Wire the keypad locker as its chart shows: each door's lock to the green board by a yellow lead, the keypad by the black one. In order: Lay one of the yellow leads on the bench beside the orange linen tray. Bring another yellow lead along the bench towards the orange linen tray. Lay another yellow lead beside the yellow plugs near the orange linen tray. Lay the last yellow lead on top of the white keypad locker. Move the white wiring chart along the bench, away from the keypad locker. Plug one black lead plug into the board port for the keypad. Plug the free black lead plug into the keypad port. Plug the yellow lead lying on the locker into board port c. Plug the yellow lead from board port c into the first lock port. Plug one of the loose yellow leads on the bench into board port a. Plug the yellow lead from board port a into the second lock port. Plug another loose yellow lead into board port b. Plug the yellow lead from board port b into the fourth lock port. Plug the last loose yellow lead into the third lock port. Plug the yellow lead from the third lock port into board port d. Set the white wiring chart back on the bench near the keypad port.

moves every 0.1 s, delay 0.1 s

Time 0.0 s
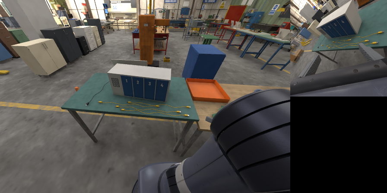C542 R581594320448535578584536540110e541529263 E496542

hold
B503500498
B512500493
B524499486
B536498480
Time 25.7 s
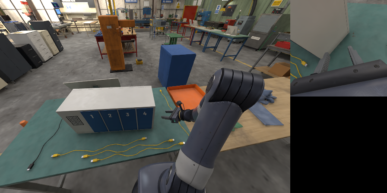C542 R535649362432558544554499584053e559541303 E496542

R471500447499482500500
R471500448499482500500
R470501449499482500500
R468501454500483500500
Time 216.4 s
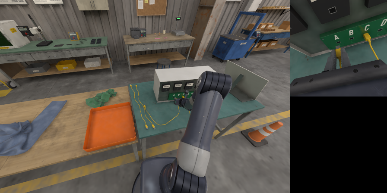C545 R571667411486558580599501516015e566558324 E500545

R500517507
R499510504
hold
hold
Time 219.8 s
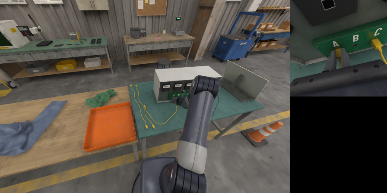C545 R570673422486557581599500517015e565568332 E500545

R500499499
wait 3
R500499499500500500512
hold
hold
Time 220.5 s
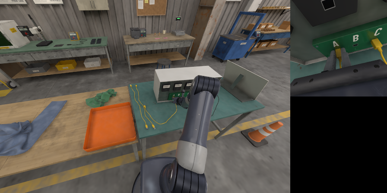C545 R570673422486557581599500517021e565568332 E500545

hold
hold
R500498496
R501497493
R502494490
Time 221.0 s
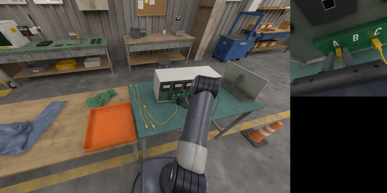C545 R570673421486557581599500517027e565568332 E500545

R502491488
R498489485500499501500
R493489482500498501503
R484491483500497500500
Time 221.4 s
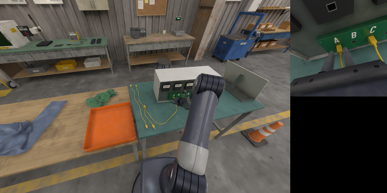C545 R570670416485557581598500518027e566564329 E500545

R474494485500496500506
R462498489500494500500
R453501491500492500505
R447504492500491500500
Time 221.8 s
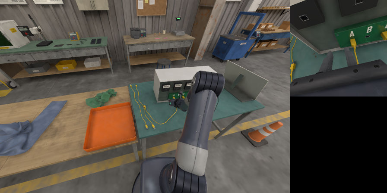C545 R557668410480557580597500525038e561559326 E500545

R444505492500491500505
R444505493500491500500
R444505492500490500505
R444505492500490501500
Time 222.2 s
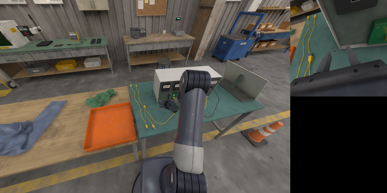C545 R533670406469557576593500537048e550559328 E500545

R445505492500491501503
R448507493500491500500
R453509494500492500500
R461513496500494500500
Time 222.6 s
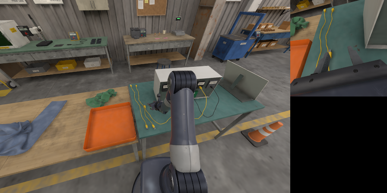C545 R510673402459557571587500550052e539560330 E500545

R471515498500495500500
R481516501
R490516502500498501503
R496510501
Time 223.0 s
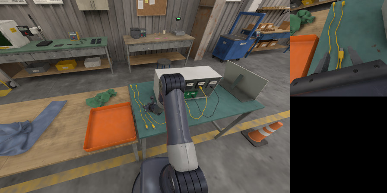C545 R498680402455557569584500555052e531566334 E500545

hold
R501499499
R501499499
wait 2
R501500499500500500478
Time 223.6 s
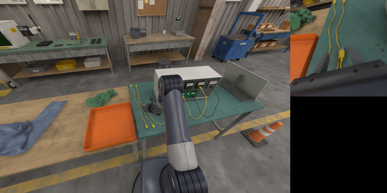C545 R498682402454557568583501555055e530569335 E500545

R501502500
R501503502500501500500
R501504503
R500504502500500499500
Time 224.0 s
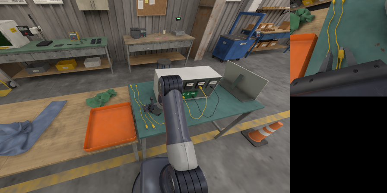C545 R498683403455557569584501555033e530570336 E500545

R500505501
R500504501
R501504501
R501504500
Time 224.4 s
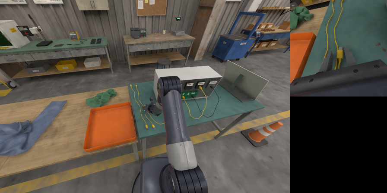C545 R498686404455558568584500555033e529572337 E500545

R501505500
R500505500
R501505499
R501505499
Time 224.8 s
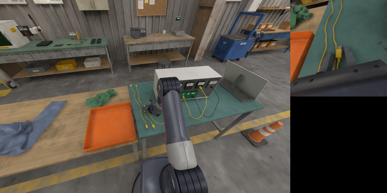C545 R498688404455558568584500555033e529574338 E500545

R501505499500501500500
R501499499
hold
hold
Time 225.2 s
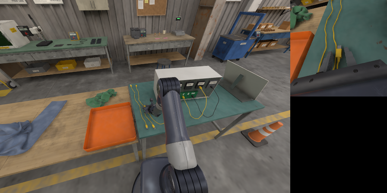C545 R498688404456557569584500554033e529574339 E500545

hold
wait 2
R500497499
R500495499500500500467
hold
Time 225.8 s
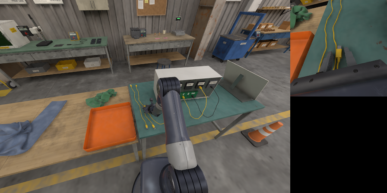C545 R498688404456558569584500554033e529574338 E500545

hold
hold
hold
hold
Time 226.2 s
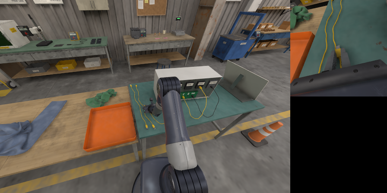C545 R498687404456558569584500554015e529573338 E500545

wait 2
R501493500
R501487500
R505481498
R510475497501501500500
R519470495500502500500
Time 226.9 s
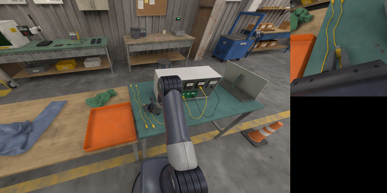C545 R498683404456558569584500554015e530569336 E500545

R527467494500503500500
R536469491500504500500
R544472489500505500500
R548475488500505500500
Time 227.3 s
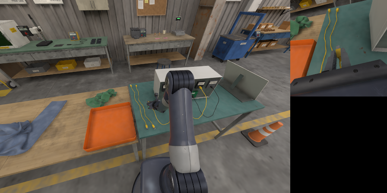C545 R510669402459558571586500550015e537558328 E500545

R549476489500506500500
R549479492500506500500
R551481495500506500500
R552483499500506500500
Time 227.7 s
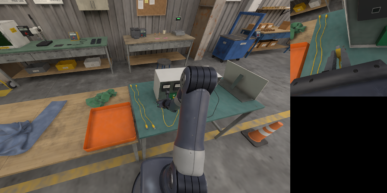C545 R531659399465557574590500543015e549550319 E500545

R553484502500506500500
R554486505500506500500
R554487507501506500500
R554487508501506500500
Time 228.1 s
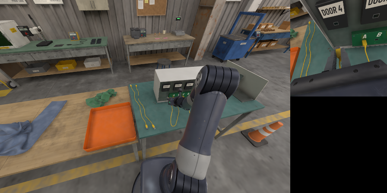C545 R554653400471558577594501535015e559547313 E500545

R554487507500506500500
R554488507500506499500
R555488507500506499500
R553488508500506500500
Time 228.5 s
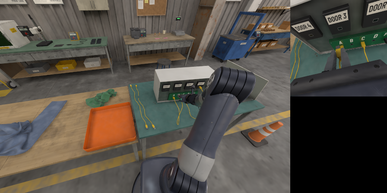C545 R577648404478557579596500527015e567548311 E500545

R548489509500506500500
R540492512500505500500
R531496515500504499500
R519499517
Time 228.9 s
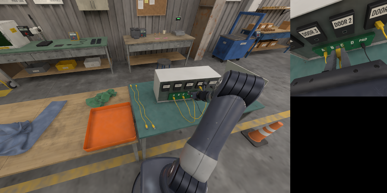C545 R597643409484558580598501519015e575551311 E500545

R509501517
R502502515501501500500
R499502511
R498501505
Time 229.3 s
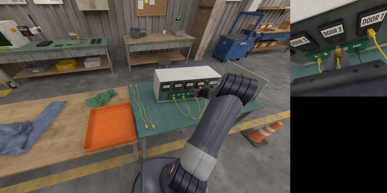C545 R603644417486558581599500517015e577555315 E500545

hold
R500499499
hold
hold
R499499501
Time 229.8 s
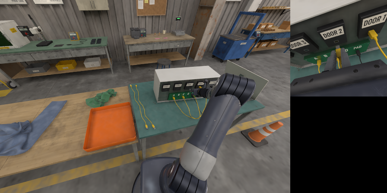C545 R602645419486557581599500517015e577556316 E500545

R499500504
R498500505499500500500
R498500504
R498499504
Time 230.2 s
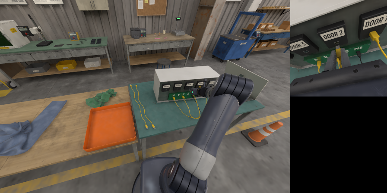C545 R602645420486558580599500517015e577557317 E500545

R498500505
R498499505
R499499505
R499499504
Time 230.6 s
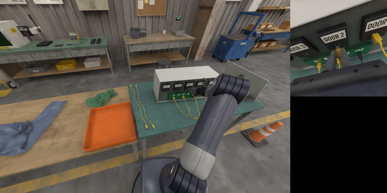C545 R601645423486558580599500517015e577558318 E500545

R499499504
R499499505
R499499506
R498499507
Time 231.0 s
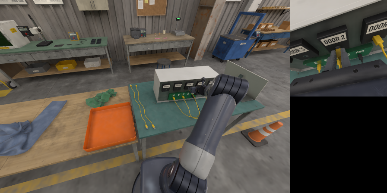C545 R601645425486558580599500517015e576559320 E500545

R498499507
R498499508
R498499510
R498499510
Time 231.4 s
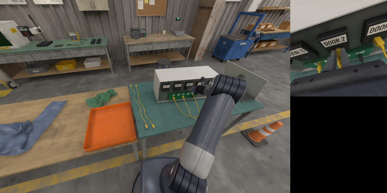C545 R600645427486559580599500517015e576559321 E500545

hold
R499499505
R499499503
R499499500
R499499498
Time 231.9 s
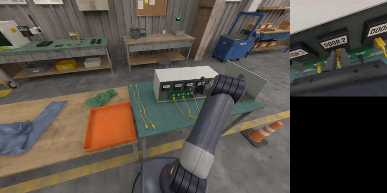C545 R600645427486559580599500517015e576560321 E500545

R499499497
R499499497
hold
hold
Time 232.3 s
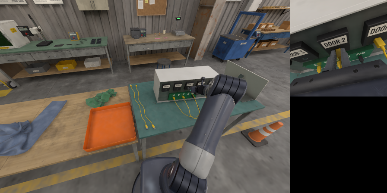C545 R600645426487558580599500516015e576559320 E500545

R500499499500500500500
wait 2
R500499498
R500499498500500500512
hold
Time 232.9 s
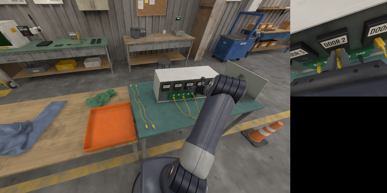C545 R601645426487558580599500517015e576560320 E500545

hold
hold
hold
R500498496
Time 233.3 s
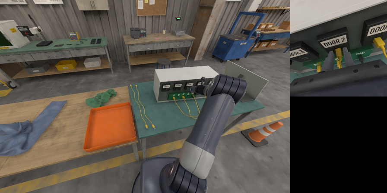C545 R601645426487558580599500517027e576559320 E500545

R500496492
R501492489
R502490487
R501489483500501500500
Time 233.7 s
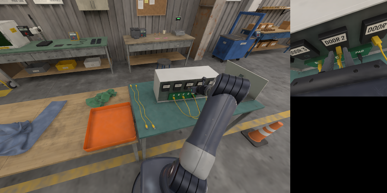C545 R601643423487558580599500517027e576558318 E500545

R499489482499503501500
R495491482499507502500
R492494484498510503500
R489497486497513503500
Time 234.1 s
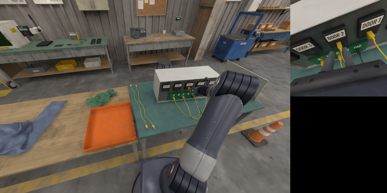C545 R600639416491559580600502509027e574552313 E500545

R486500486497515503500
R484502485497517503500
R484503485497519503500
R484503485497519503500
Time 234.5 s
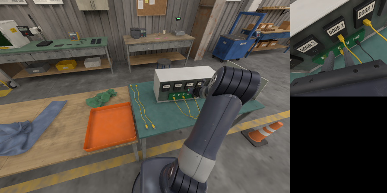C545 R595639410507562578599507485027e566545308 E500545

R483504484498518503500
R482504484498518502500
R482504483498519501500
R482504483497519500500
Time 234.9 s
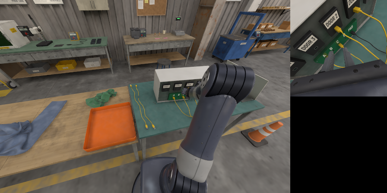C545 R587641403526566571590510458027e557542306 E500545

R481504482497519500500
R480504481498519500500
R481503481498519499500
R481503482498519499500
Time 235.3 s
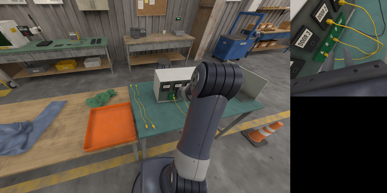C545 R580643395544568558575508434027e549540305 E500545

R481504482498519498500
R482503482499518497500
R481503482499518497500
R481503482499518497500
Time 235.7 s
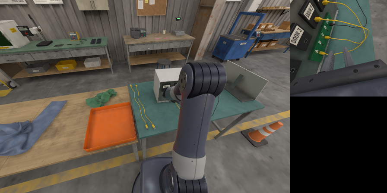C545 R572644387561567542554504416027e541541307 E500545

R481505483499519496503
R481507483498519497500
R480508484499519498500
R479510485499519498500
